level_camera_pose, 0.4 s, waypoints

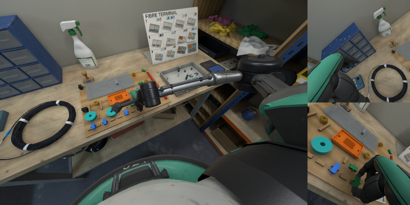R -68 429 275, 0 100 -1, -46 1 89, 10, tips 15 29 124, 16 64 125, 6 44 69, -10 40 61, -21 40 56. L -463 64 133, 1 100 0, 45 0 -89, 96, tips 15 12 123, 21 -106 124, 4 -106 125, -13 -107 122, -28 -104 102. Base. Head -18 52. Camera 1365, 1 82 57, 100 -2 0
R483607319500600499454501589010t500500500i500500500m500500500r500500500l500500500 L384516283501600500545500411096t500500500i500500500m500500500r500500500l500500500 B500500500 E500500

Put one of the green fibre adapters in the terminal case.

R483603319500600499454501589000t502516495i502486495m500500496r500501497l500500498 L384516283500600501545501411096
